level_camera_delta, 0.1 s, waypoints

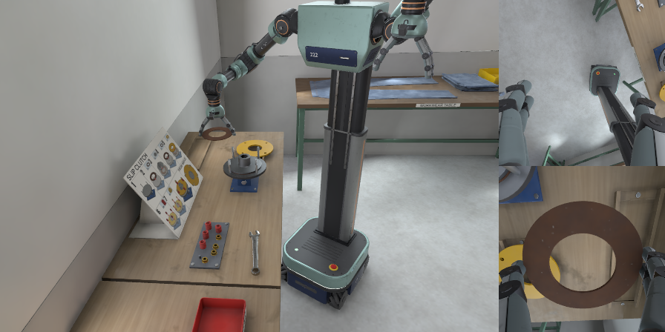R -187 693 1527, 0 100 0, -100 0 10, 126, tips 0 -82 142, 12 82 142, -12 83 142. L 427 272 994, 0 100 0, -79 0 62, 126, tips 0 75 145, 12 -74 147, -12 -74 147. Base. Camera 1699, -2 50 87, 100 4 0

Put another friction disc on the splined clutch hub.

R567485398500500500500t500507503i500494503m500494502 L500501499500500500500 B500500500
